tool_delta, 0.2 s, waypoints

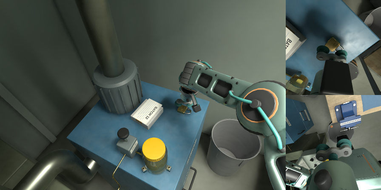R 508 216 13, 0 100 0, 87 0 -49, 40. L 109 625 490, -9 98 19, 99 11 -9, 40. Camera 1537, -9 74 67, 99 12 0

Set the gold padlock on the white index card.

R500501500 L501514496491488506500
